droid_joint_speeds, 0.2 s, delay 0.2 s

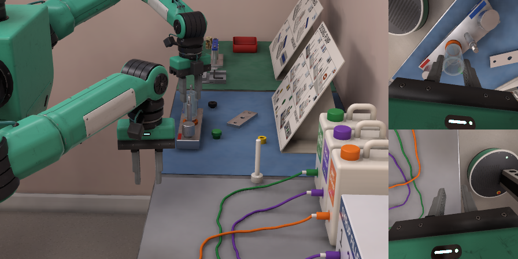R joints 98 69 -88 126 -82 95 -38, 449 -317 156, 0 1 -100, -100 -9 0, 31. L joints 114 54 -116 117 100 -79 4, 508 263 115, 0 0 -100, 82 57 0, 37. Torso joints 644. Base. Camera 589 -1461 760, -4 92 -40, 100 4 0

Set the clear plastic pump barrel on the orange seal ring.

[0.00, 0.00, 0.00, 0.00, 0.00, 0.00, 0.00, 0.72, -0.04, 0.00, -0.01, 0.00, -0.04, 0.03, 0.01, 0.76, 0.000, 0.000, 0.000, 0.00]
